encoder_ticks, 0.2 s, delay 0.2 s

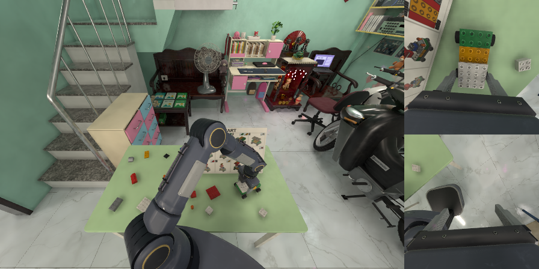R joints 10 -17 -26 114 -25 70 -24, 221 -441 1015, 0 1 -100, -10 -99 -1, 110. L joints -24 63 5 85 -32 46 8, 477 -35 783, 0 1 -100, -69 -72 -1, 72. Torso joints 484. Base. Camera 49 32 1504, 67 30 -68, 40 -91 0
2159,1856,1748,3350,1767,2845,1779,110,1776,2760,2102,3017,1686,2576,2135,72,484,0,0,2048

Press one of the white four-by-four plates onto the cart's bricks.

2160,1856,1748,3351,1767,2845,1778,110,1772,2737,2108,3020,1693,2598,2131,72,484,0,0,2048
